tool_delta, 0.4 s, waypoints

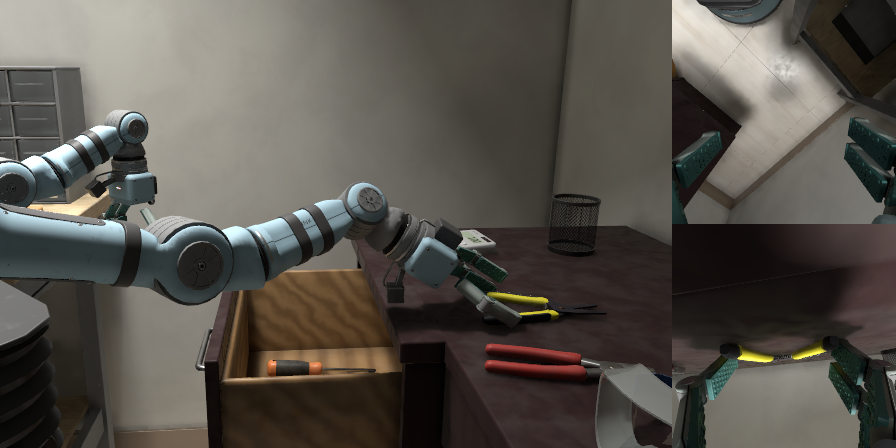R 226 298 748, 85 53 2, 3 -10 99, 95. L -387 336 1101, 0 100 0, -77 0 64, 120. Camera 554, 0 25 97, 100 -1 0

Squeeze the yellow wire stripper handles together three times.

R502498492498500505472 L500500500
